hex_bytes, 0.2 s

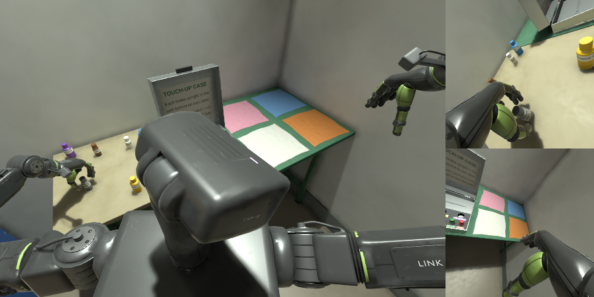R 395 299 439, 0 100 0, 1 0 100, 96, tips 15 -12 123, 21 106 124, 4 106 125, -13 107 122, -28 104 102. L -541 648 519, 0 100 1, -21 0 -98, 50, tips 15 -14 124, 24 -79 125, 6 -79 126, -10 -41 66, -21 -39 60. Base. Camera 1497, 0 68 73, 100 1 0

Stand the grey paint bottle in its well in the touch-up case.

8008008008008008000008008008008008008008008008008008008008008008007F27F882B8008008008718097B67F98008138028008267F38008007EC7FF7FA7F3800800800
